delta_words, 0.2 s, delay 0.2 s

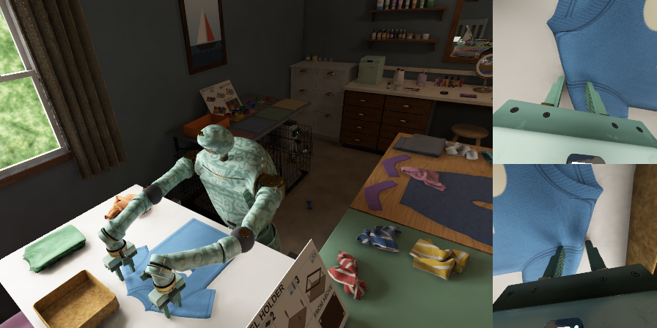R -523 906 788, 0 100 1, -58 0 -81, 39. L -306 906 628, -1 100 1, 60 0 80, 39. Base. Camera 920, -3 49 87, 100 6 0

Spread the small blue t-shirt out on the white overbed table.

R left 1 down 3 near 1 tipaway 0 close 3 L down 2 near 1 tipaway 0 close 1 B500500500
